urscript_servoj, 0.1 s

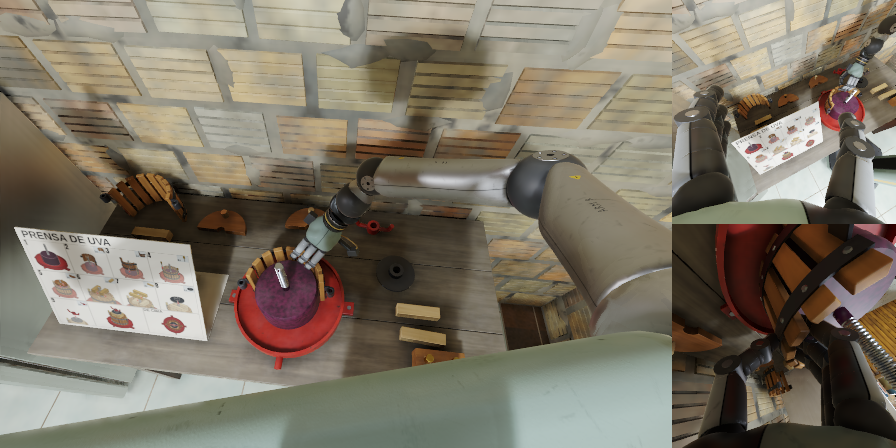R joints 64 25 -98 79 -43 3 -10, 509 17 145, -4 53 -85, -84 44 32, 7, tips 0 -13 144, 23 15 147, 0 12 147, -23 15 147. L joints 86 115 -67 110 -56 40 150, 430 506 607, 66 -51 -55, -68 -72 -13, 126, tips 0 76 145, 23 -74 147, 0 -74 147, -23 -74 147. Torso joints 921. Base. Camera 123 -8 874, 54 -8 -84, -15 -99 0
servoj([1.1129, 0.4354, -1.7061, 1.3802, -0.7569, 0.0558, -0.1694]) # right
rq_move(240) # right
set_thumb([0.000, -0.013, 0.144]) # right
set_index([0.023, 0.015, 0.147]) # right
set_middle([0.000, 0.012, 0.147]) # right
set_ring([-0.023, 0.015, 0.147]) # right
servoj([1.5093, 2.0119, -1.1776, 1.9218, -0.9693, 0.7064, 2.6238]) # left
rq_move(0) # left
set_thumb([0.000, 0.076, 0.145]) # left
set_index([0.023, -0.074, 0.147]) # left
set_middle([0.000, -0.074, 0.147]) # left
set_ring([-0.023, -0.074, 0.147]) # left
set_torso([0.921])
set_base([0.000, 0.000, 0.0000])

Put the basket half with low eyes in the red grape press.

servoj([1.1136, 0.4332, -1.7066, 1.3767, -0.7585, 0.0576, -0.1688]) # right
rq_move(255) # right
set_thumb([0.000, -0.004, 0.140]) # right
set_index([0.023, 0.009, 0.144]) # right
set_middle([0.000, 0.003, 0.142]) # right
set_ring([-0.023, 0.006, 0.143]) # right
servoj([1.4817, 1.9833, -1.1819, 1.9318, -0.9801, 0.6618, 2.6352]) # left
